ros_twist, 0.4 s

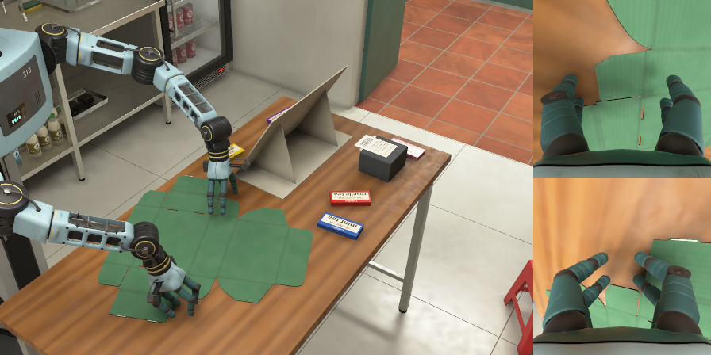R 647 -255 802, 32 3 -95, -94 -8 -32, 34, tips 19 -26 131, 19 24 131, -19 24 131, -19 -26 131. L 606 154 808, 12 -20 -97, 6 -98 20, 112, tips 19 66 131, 19 -66 131, -19 -66 131, -19 66 131. Base. Camera 1140 -1170 1984, -23 76 -61, 96 29 0

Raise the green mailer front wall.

right_twist: {linear: {x: -0.058, y: -0.005, z: 0.001}, angular: {x: -0.01, y: 0.00, z: -0.07}}
right_gripper: {position: 0.038}
right_thumb: {thumb_x: 0.000, thumb_y: 0.000, thumb_z: 0.000}
right_index: {index_x: 0.000, index_y: 0.003, index_z: 0.003}
right_middle: {middle_x: 0.000, middle_y: 0.005, middle_z: 0.003}
right_ring: {ring_x: 0.000, ring_y: 0.000, ring_z: 0.000}
left_twist: {linear: {x: -0.031, y: -0.001, z: 0.002}, angular: {x: 0.01, y: 0.00, z: -0.07}}
left_gripper: {position: 0.112}
left_thumb: {thumb_x: 0.000, thumb_y: 0.000, thumb_z: 0.000}
left_index: {index_x: 0.000, index_y: 0.000, index_z: 0.000}
left_middle: {middle_x: 0.000, middle_y: 0.000, middle_z: 0.000}
left_ring: {ring_x: 0.000, ring_y: 0.000, ring_z: 0.000}
cmd_vel: {linear: {x: 0.000, y: 0.000}, angular: {z: 0.000}}
